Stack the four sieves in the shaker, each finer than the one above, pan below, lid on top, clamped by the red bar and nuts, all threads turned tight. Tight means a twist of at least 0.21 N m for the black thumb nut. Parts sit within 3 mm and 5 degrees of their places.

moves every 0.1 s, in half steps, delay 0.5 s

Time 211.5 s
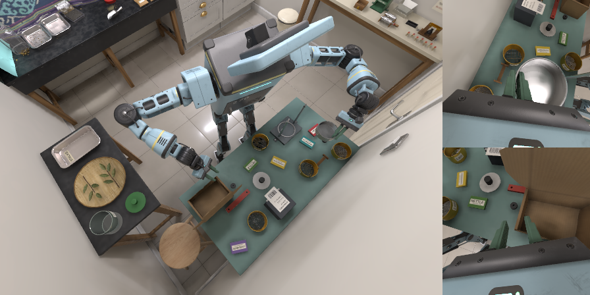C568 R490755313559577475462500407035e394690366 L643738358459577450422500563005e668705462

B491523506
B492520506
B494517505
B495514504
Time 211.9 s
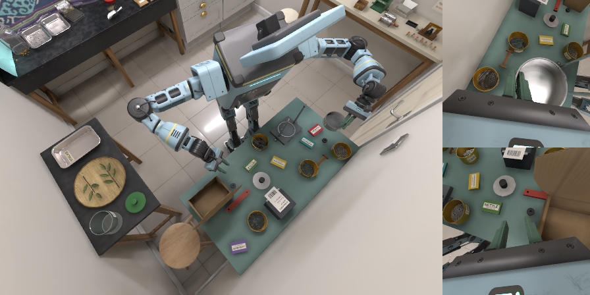C568 R504755323560577477465499406035e407690373 L656738372461577449421500561005e678705476

B496512503
B497509503
B498506502
hold
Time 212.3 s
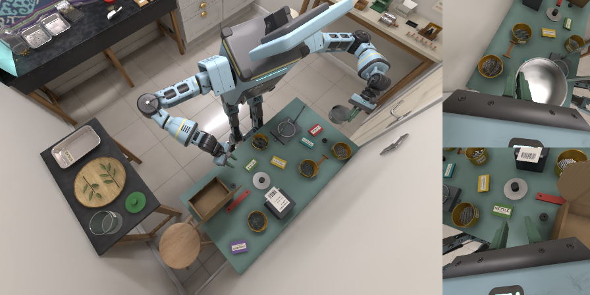C568 R514755330560577478467499406035e416690378 L665738382462577448420500559005e685705486

hold
L469518490500512500500
L437538482500524500500
L421550476500530500500
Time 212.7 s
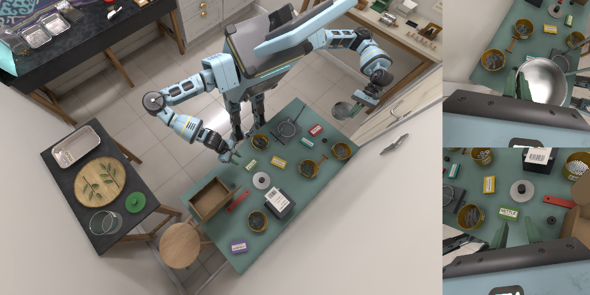C568 R519755333561577479468500405035e421690380 L669738387463577448419500559005e689705492

L417552474501532502500
L414552473501532502500
L413552474500532500500
L414552476500534500500
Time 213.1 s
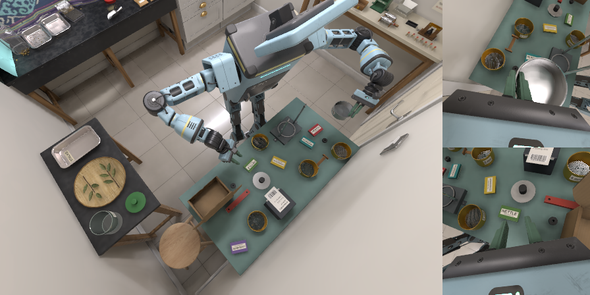C568 R519755334561577479468500405035e422690381 L667739387461577449421500561005e689707491

L416552475500534500500
L416552475500532500500
L416552475500532500500
L417554477500532500500
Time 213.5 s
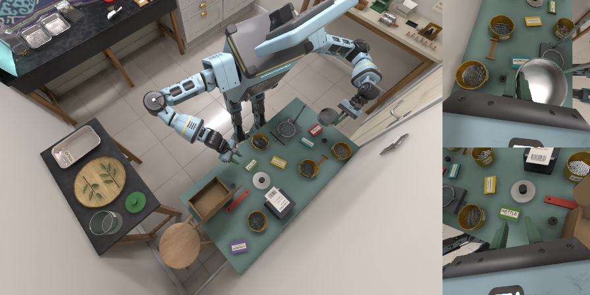C568 R520755334561577479468500405035e422690381 L649751381450577460437500578005e688717479

L419552477500532500500
L428546479500528500500
L442536481500522500500
L464522490500514500500
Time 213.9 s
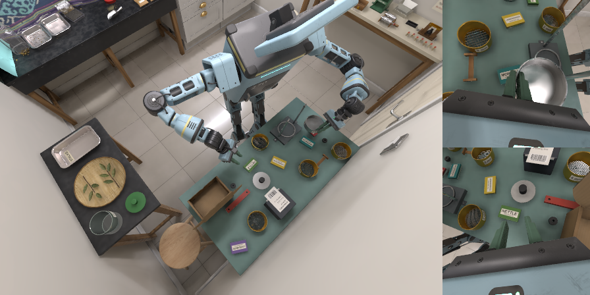C568 R520755334561577479468500405035e422690381 L630762376441577474459500591005e683728464

L485508496500506500500
L497502499
hold
hold
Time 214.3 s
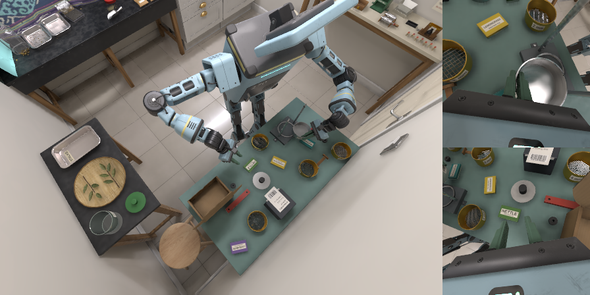C568 R520755334561577479468500405035e422690381 L613774370437577488482500598005e674736449

hold
hold
L483500518e504496507
L467500537
